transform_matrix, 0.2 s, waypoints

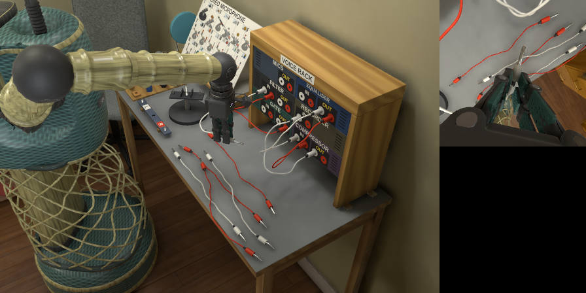R 666 -183 993, 1 -1 -100, -21 -98 1, 13. Camera 834 -1209 1827, -13 75 -65, 99 15 -3
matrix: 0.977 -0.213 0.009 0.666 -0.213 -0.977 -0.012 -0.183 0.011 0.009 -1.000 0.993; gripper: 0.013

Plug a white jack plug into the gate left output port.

matrix: 0.994 0.107 0.000 0.679 0.107 -0.992 0.061 -0.155 0.006 -0.061 -0.998 1.015; gripper: 0.001
